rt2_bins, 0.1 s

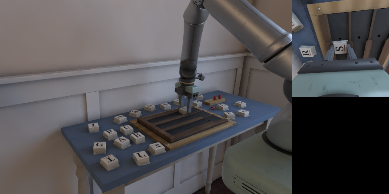R 533 -74 836, 0 0 -100, -100 -1 0, 39. Base. Camera -154 639 1212, 78 -55 -31, -57 -82 1

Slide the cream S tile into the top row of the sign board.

0 128 128 128 128 128 128 130 128 128 128
